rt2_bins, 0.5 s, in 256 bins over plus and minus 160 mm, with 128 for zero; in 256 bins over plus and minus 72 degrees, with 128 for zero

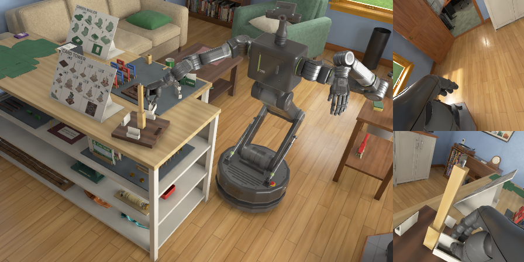R 696 -342 158, 29 1 -96, 44 -89 12, 0, tips 15 39 124, 24 53 125, 6 52 125, -10 43 56, -22 42 51. L 277 428 293, 0 0 -100, -86 -50 0, 96, tips 15 12 123, 21 -106 124, 4 -106 125, -13 -107 122, -28 -104 102. Base. Camera 1833 759 1183, -65 -46 -60, -62 79 7

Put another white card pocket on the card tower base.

0 149 182 88 108 125 120 255 128 128 128 128 128 128 128 128 128 128 128 128 128 128 128 128 129 128 128 128 128 0 128 128 128 128 128 128 128 128 128 128 128 128 128 128 128 128 128 128
